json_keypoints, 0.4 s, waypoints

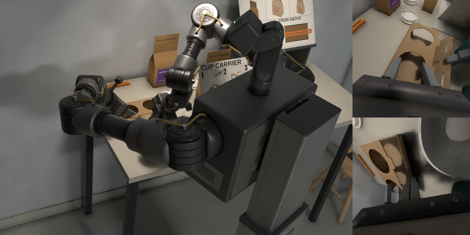R 489 -59 67, 53 6 -84, -83 24 -50, 1. L 597 -35 57, -5 -74 -67, -100 8 -2, 53. Base. Camera -492 1005 1191, 50 -62 -60, -71 -70 12
{"right": {"points": [425.0, -66.0, 168.0, 497.4, -61.5, 71.8, 480.2, -56.5, 61.3]}, "left": {"points": [603.1, 54.7, 137.3, 560.6, -31.5, 56.8, 633.3, -37.7, 58.0]}, "base": [0.0, 0.0, 0.000]}

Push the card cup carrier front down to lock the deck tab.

{"right": {"points": [456.6, -74.7, 181.0, 510.7, -65.0, 73.8, 492.7, -59.8, 67.0]}, "left": {"points": [593.8, 57.8, 134.8, 550.0, -28.6, 53.8, 627.8, -35.1, 56.4]}, "base": [0.2, 0.0, 0.000]}
